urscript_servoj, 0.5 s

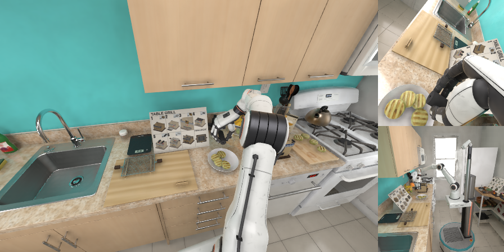R joints 36 33 73 1 100 -146, 599 -259 190, 1 -9 -100, 31 95 -8, 28, tips 22 41 176, 34 90 178, 9 91 178, -15 61 79, -31 60 73. Torso joints 587. Base. Camera 26 130 760, 78 -23 -58, -29 -96 0
servoj([0.6206, 0.5802, 1.2776, 0.0091, 1.7491, -2.5431])
rq_move(202)
set_thumb([0.022, 0.041, 0.176])
set_index([0.034, 0.090, 0.178])
set_middle([0.009, 0.091, 0.178])
set_ring([-0.015, 0.061, 0.079])
set_little([-0.031, 0.060, 0.073])
set_torso([0.587])
set_base([0.000, 0.000, 0.0000])

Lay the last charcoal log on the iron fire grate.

servoj([0.6513, 0.6765, 1.0913, -0.2063, 2.0213, -2.8221])
rq_move(230)
set_thumb([0.024, 0.060, 0.171])
set_index([0.033, 0.081, 0.175])
set_middle([0.009, 0.081, 0.174])
set_ring([-0.015, 0.062, 0.079])
